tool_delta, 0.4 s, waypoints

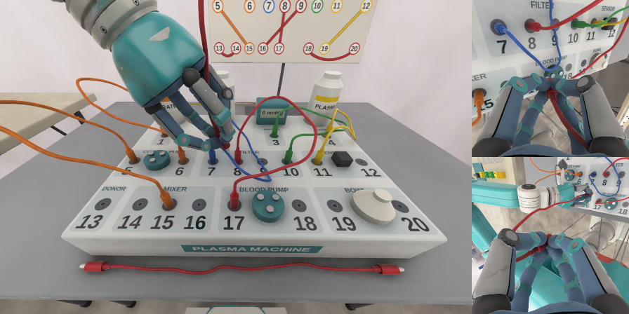R 63 -211 165, -62 78 1, 54 45 -71, 6, tips 0 -15 120, 6 0 123, 0 4 122, -13 0 121. L -21 115 175, 53 85 1, 60 -38 70, 6, tips 0 9 121, 9 0 120, 0 -10 121, -10 0 120. Base. Head 0 41. Camera 1052, 0 66 75, 100 0 0

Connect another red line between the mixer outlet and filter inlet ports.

R552531550500500500494t501510494i480500486m500483488r511495494 L509448514520521500494t500468469i461500452m500540452r539500454 B500500500
